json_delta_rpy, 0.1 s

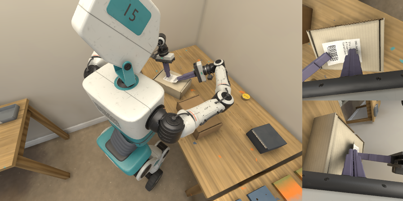R 479 -19 104, -52 73 -45, -5 50 87, 0. L 468 66 98, 2 -26 -97, -7 96 -26, 0. Base. Camera -157 -357 794, 43 42 -80, 65 -76 -6

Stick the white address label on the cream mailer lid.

{"right": {"grip": 0.11}, "left": {"position": {"x": 0.9, "y": -12.7, "z": -2.0}}}
